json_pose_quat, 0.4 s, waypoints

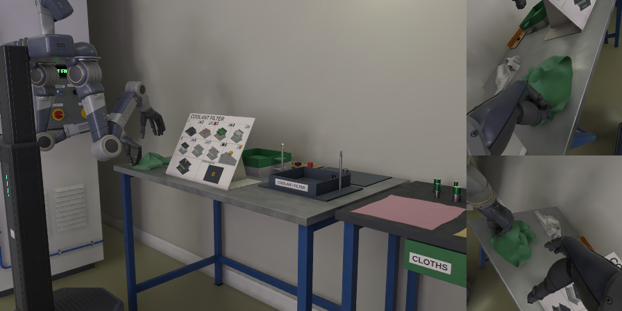R 392 -166 1033, 0 0 -100, 91 42 0, 96, tips 15 -12 123, 21 106 124, 4 106 125, -13 107 122, -28 104 102. L 407 14 876, 0 0 -100, -79 62 0, 0, tips 15 -39 126, 22 -51 126, 3 -49 126, -12 -47 122, -27 -49 109. Base. Camera -670 -1839 1270, 68 72 -17, 72 -69 -1
{"right": {"position": [0.392, -0.166, 1.033], "rotation": [0.002, 0.539, 0.843, 0.000], "gripper": 0.096, "thumb": [0.015, -0.012, 0.123], "index": [0.021, 0.106, 0.124], "middle": [0.004, 0.106, 0.125], "ring": [-0.013, 0.107, 0.122], "little": [-0.028, 0.104, 0.102]}, "left": {"position": [0.407, 0.014, 0.876], "rotation": [0.002, -0.437, 0.899, 0.000], "gripper": 0.000, "thumb": [0.015, -0.039, 0.126], "index": [0.022, -0.051, 0.126], "middle": [0.003, -0.049, 0.126], "ring": [-0.012, -0.047, 0.122], "little": [-0.027, -0.049, 0.109]}, "base": [0.000, 0.000, 0.000]}

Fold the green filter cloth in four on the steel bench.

{"right": {"position": [0.393, -0.165, 1.033]}, "left": {"position": [0.408, 0.015, 0.891], "rotation": [0.001, -0.438, 0.899, 0.001], "thumb": [0.022, -0.087, 0.096], "index": [0.018, -0.024, 0.112], "middle": [0.006, -0.035, 0.117], "ring": [-0.012, -0.048, 0.122], "little": [-0.028, -0.049, 0.109]}}
